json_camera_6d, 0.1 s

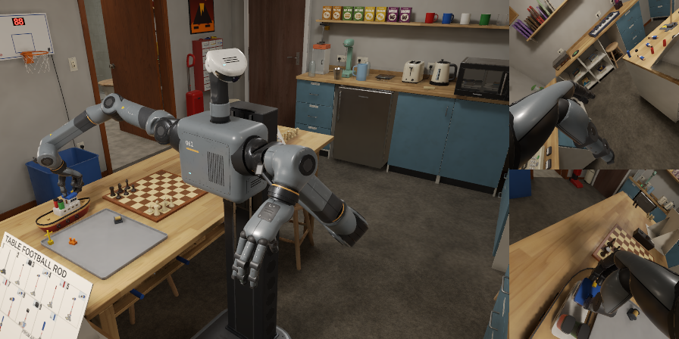R -812 99 1695, -9 94 32, 48 -23 84, 32, tips 14 19 124, 25 67 124, 6 68 123, -14 43 56. L 8 192 807, 0 91 42, 62 -33 72, 96, tips 17 13 122, 29 -106 123, 6 -107 125, -18 -107 121. Base. Camera 914, 0 -91 -42
{"right": {"position": [-0.812, 0.099, 1.695], "rotation": [-0.870, -0.233, 0.434, 0.484, -0.234, 0.844], "gripper": 0.032, "thumb": [0.014, 0.019, 0.124], "index": [0.025, 0.067, 0.124], "middle": [0.006, 0.068, 0.123], "ring": [-0.014, 0.043, 0.056]}, "left": {"position": [0.008, 0.192, 0.807], "rotation": [-0.788, -0.257, 0.559, 0.615, -0.327, 0.717], "gripper": 0.096, "thumb": [0.017, 0.013, 0.122], "index": [0.029, -0.106, 0.123], "middle": [0.006, -0.107, 0.125], "ring": [-0.018, -0.107, 0.121]}, "base": [0.000, 0.000, 0.000]}

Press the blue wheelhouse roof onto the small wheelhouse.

{"right": {"position": [-0.813, 0.102, 1.698], "rotation": [-0.871, -0.231, 0.434, 0.483, -0.234, 0.844], "gripper": 0.017, "thumb": [0.022, 0.063, 0.107], "index": [0.023, 0.049, 0.118], "middle": [0.006, 0.049, 0.116], "ring": [-0.013, 0.043, 0.057]}, "left": {"position": [0.007, 0.192, 0.807], "rotation": [-0.788, -0.256, 0.560, 0.615, -0.327, 0.717], "gripper": 0.096, "thumb": [0.017, 0.013, 0.122], "index": [0.029, -0.106, 0.123], "middle": [0.006, -0.107, 0.125], "ring": [-0.018, -0.107, 0.121]}, "base": [0.000, 0.000, 0.000]}
